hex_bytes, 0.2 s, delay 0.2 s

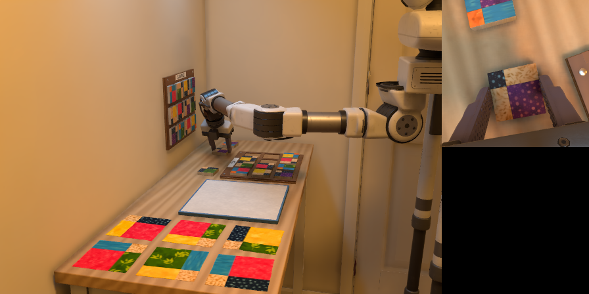R -4 461 1662, 15 91 40, 93 1 -38, 55. Base. Camera 1283, 0 26 96, 100 1 0

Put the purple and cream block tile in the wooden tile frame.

8228E36FE8D37FC63E96D800800800
